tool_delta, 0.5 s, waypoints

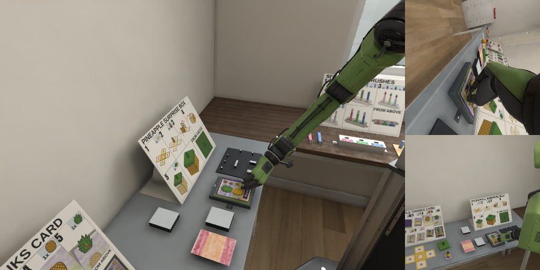R 157 693 721, -67 72 19, -33 -6 -94, 1, tips 14 35 125, 16 59 127, 7 44 66, -10 41 59. Camera 728, -1 53 85, 100 2 0

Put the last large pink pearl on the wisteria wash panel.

R499499500499501500510t501493500i499507498m500498504r500499505
